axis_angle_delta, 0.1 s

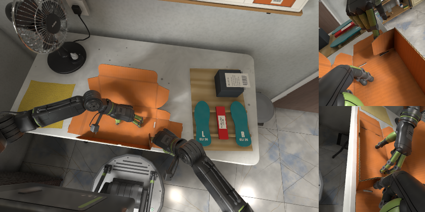R 272 -192 51, -2 -3 -100, 48 88 -4, 70, tips 15 -13 123, 15 102 125, 6 43 75, -10 40 66, -22 39 60. L 356 -24 16, -12 -5 -99, -11 99 -4, 95, tips 12 10 123, 24 -99 125, 6 -101 124, -10 -41 63, -22 -39 57. Base. Camera 173 -187 809, 35 4 -94, 14 -99 1

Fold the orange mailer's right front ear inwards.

right position: -1.3 2.5 -0.3; rotation: 0.90 -0.26 -0.35 0.1; gripper: 7.2; thumb: 0.0 0.0 0.0; index: 0.0 0.5 -0.2; middle: 0.0 0.0 -0.1; ring: 0.0 0.0 0.0; little: 0.0 0.0 0.0
left position: -0.6 0.4 -1.5; rotation: 0.38 0.92 -0.10 1.1; gripper: 8.0; thumb: 0.3 -0.5 0.2; index: 0.0 -0.1 0.0; middle: 0.0 0.1 0.1; ring: 0.0 0.0 0.0; little: 0.1 0.0 0.0
base: 0.0 0.0 0.0
